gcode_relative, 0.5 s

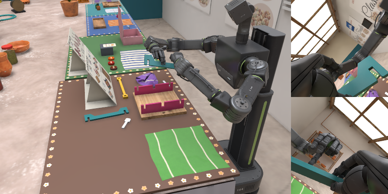R 500 -19 298, -4 72 -69, 3 69 72, 5, tips 12 28 105, 21 45 106, 6 47 105, -8 36 47, -18 35 43. L 433 12 304, 0 -70 -71, 17 70 -69, 44, tips 13 -11 105, 20 -68 105, 5 -68 106, -8 -34 55, -18 -33 50. Base. Camera 855 1186 851, -18 -83 -52, -98 22 -2

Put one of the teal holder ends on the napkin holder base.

T1 G91 G1 X10.4 Y-7.1 Z-12.7 A-3.1 B3.4 C-7.2 S0.0
T1 M100 (thumb) 1.1 -0.2 0.1
T2 G91 G1 X10.6 Y64.2 Z-12.4 A10.0 B3.2 C13.3 S44.4
